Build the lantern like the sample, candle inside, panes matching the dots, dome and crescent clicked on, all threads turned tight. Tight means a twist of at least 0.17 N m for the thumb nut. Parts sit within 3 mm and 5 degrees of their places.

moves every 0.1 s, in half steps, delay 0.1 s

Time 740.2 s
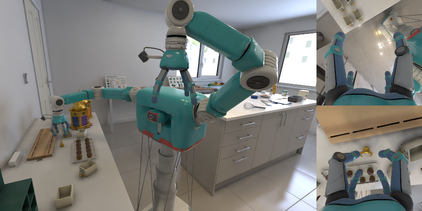C515 R343619490499600500547500588060t500464623i537500623m500537623r464500623e388561548 L512523365501600501429500570126t500573623i573500623m500427623r427500623e576502373

R502504498
hold
R502498502500498500500
hold
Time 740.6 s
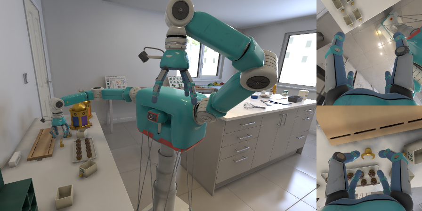C515 R343621490499600500547500588060t500464623i537500623m500537623r464500623e388561547 L512523365501600501429500570126t500573623i573500623m500427623r427500623e576502373

hold
hold
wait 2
R502506498t500505500i495500500m500495500r505500500
R501518494500502500500
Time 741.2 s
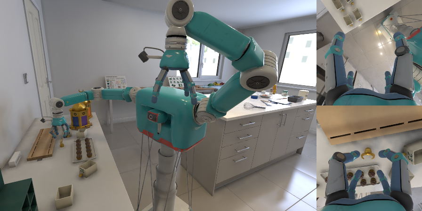C515 R343621490499600500546500589058t500464623i536500623m500536623r465500623e388562547 L512523365501600501429500570126t500573623i573500623m500427623r427500623e576502373

R501536496i495500500m500495500
R502550498500502500500t500504500i495500500m500495500r504500500
R502556500t500504500i495500500m500495500r504500500
R500552502t500504500i495500500m500495500r504500500
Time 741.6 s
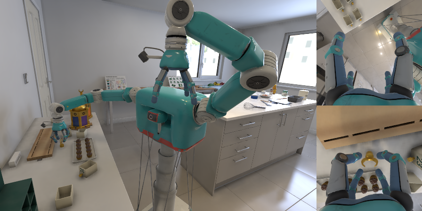C515 R343632489500600500547500588046t500470623i530500623m500530623r470500623e388567545 L512523365501600501429500570126t500573623i573500623m500427623r427500623e576502373

R500540502t500504500i495500500m500495500r504500500
R500524502t500504500i495500500m500495500r504500500
R502512500t500504500i495500500m500495500r504500500
Rt500504500i495500500m500495500r504500500
